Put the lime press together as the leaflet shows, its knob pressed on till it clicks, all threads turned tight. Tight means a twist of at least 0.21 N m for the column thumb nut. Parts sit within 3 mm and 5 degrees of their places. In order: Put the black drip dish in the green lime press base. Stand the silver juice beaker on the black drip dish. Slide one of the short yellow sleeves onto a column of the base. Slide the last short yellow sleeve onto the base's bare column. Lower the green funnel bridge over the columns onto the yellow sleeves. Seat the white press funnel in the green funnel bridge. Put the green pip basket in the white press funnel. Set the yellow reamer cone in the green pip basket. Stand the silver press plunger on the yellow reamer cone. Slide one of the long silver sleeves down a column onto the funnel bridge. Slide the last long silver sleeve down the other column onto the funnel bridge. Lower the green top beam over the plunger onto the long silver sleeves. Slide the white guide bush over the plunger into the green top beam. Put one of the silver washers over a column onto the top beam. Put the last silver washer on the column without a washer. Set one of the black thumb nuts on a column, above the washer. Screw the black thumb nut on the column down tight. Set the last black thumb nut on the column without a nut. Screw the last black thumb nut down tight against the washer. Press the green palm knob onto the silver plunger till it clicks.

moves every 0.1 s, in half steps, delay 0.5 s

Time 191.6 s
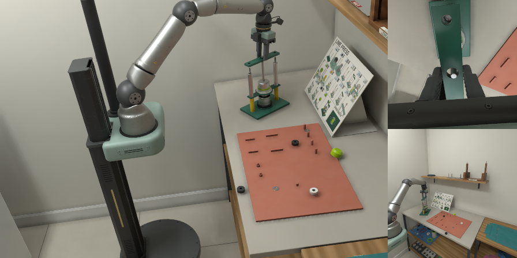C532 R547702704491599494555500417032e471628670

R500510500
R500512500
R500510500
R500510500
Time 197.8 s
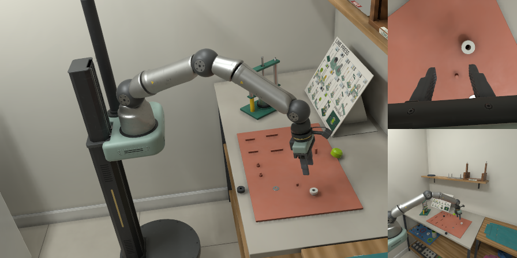C532 R567744551514599493456499410050e488656603

hold
hold
R500500502
hold
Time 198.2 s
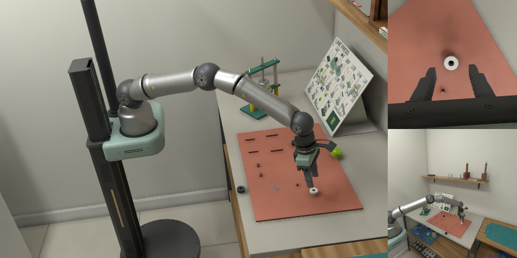C532 R568748543515599492453500412050e488663597

R500498502
hold
hold
hold
R504534500
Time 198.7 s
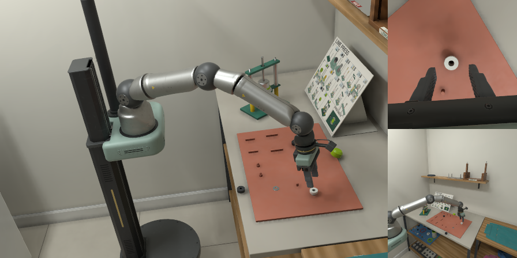C532 R568748543515599492453500412050e488663598

R506562502
R506562500
R504536500
R502518500
hold
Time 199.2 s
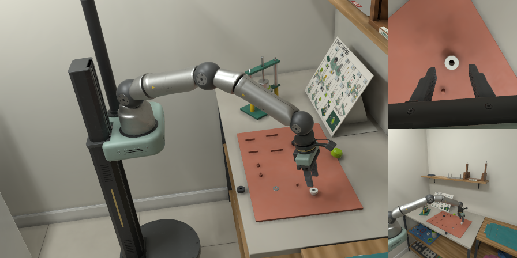C532 R568748543515599492453500412050e488663598

hold
hold
R500500498500500500460
R500500498500500500460
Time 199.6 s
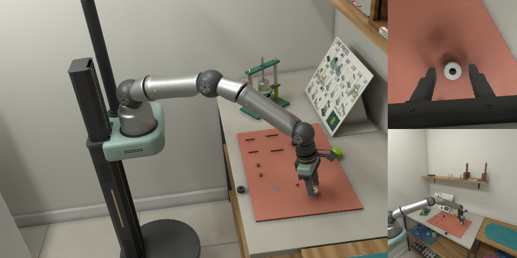C532 R569759543515599492453500412050e490670597

R500500500500500500460
R500500502500500500490
R500484502498500500490
R498456504498500500490
